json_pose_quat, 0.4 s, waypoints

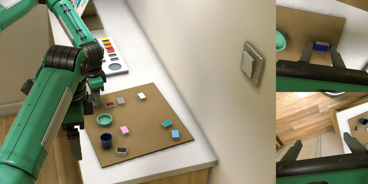R 438 -245 328, 0 0 -100, 0 100 0, 110. L 479 257 32, 1 0 -100, -24 97 0, 45. Camera 505 -909 974, 9 78 -62, 99 -13 -1
{"right": {"position": [0.438, -0.245, 0.328], "rotation": [0.001, 0.000, -1.000, 0.000], "gripper": 0.110}, "left": {"position": [0.479, 0.257, 0.032], "rotation": [0.003, -0.122, 0.993, 0.000], "gripper": 0.045}}

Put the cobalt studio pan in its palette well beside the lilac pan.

{"left": {"position": [0.479, 0.257, 0.028], "rotation": [0.003, -0.118, 0.993, 0.000]}}
